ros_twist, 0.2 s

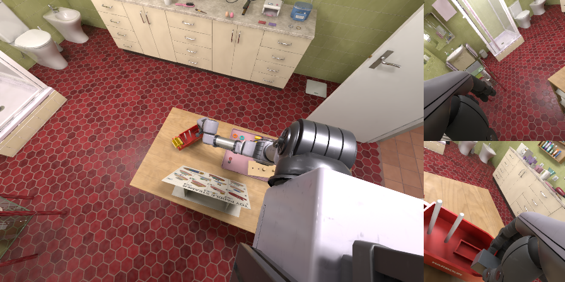R 417 -496 83, 0 0 -100, 74 -67 0, 18, tips 14 31 124, 22 63 125, 5 64 125, -12 43 56, -28 40 51. L 242 294 698, 0 0 -100, -100 0 0, 96, tips 15 12 123, 26 -105 124, 5 -106 125, -16 -106 122, -40 -102 103. Base. Head -69 65. Camera 181 -56 980, 15 -39 -91, -94 -35 0

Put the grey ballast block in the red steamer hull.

right_twist: {linear: {x: 0.135, y: 0.008, z: -0.083}, angular: {x: 0.01, y: 0.03, z: 0.44}}
right_gripper: {position: 0.003}
right_thumb: {thumb_x: 0.000, thumb_y: 0.000, thumb_z: 0.000}
right_index: {index_x: 0.000, index_y: 0.000, index_z: 0.000}
right_middle: {middle_x: 0.000, middle_y: 0.000, middle_z: 0.000}
right_ring: {ring_x: 0.000, ring_y: 0.000, ring_z: 0.000}
right_little: {little_x: 0.000, little_y: 0.000, little_z: 0.000}
left_twist: {linear: {x: 0.000, y: 0.000, z: 0.000}, angular: {x: 0.00, y: 0.00, z: 0.00}}
left_gripper: {position: 0.096}
left_thumb: {thumb_x: 0.000, thumb_y: 0.000, thumb_z: 0.000}
left_index: {index_x: 0.000, index_y: 0.000, index_z: 0.000}
left_middle: {middle_x: 0.000, middle_y: 0.000, middle_z: 0.000}
left_ring: {ring_x: 0.000, ring_y: 0.000, ring_z: 0.000}
left_little: {little_x: 0.000, little_y: 0.000, little_z: 0.000}
cmd_vel: {linear: {x: 0.000, y: 0.000}, angular: {z: 0.00}}
head: {pan: 0.00, tilt: 0.00}
